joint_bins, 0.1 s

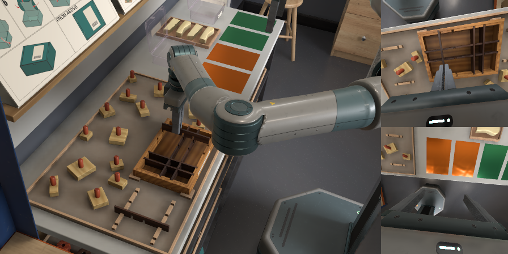R joints 106 45 -85 122 -72 98 -101, 482 -202 261, 0 0 -100, 0 -100 0, 128. L joints 90 47 -96 99 89 -83 -125, 623 292 70, 0 0 -100, -6 100 0, 4. Torso joints 640. Base. Camera 251 1202 953, 25 -70 -66, -91 -40 8

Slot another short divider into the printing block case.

128 128 128 128 128 128 128 255 127 128 128 128 127 129 128 0 128 128 128 128
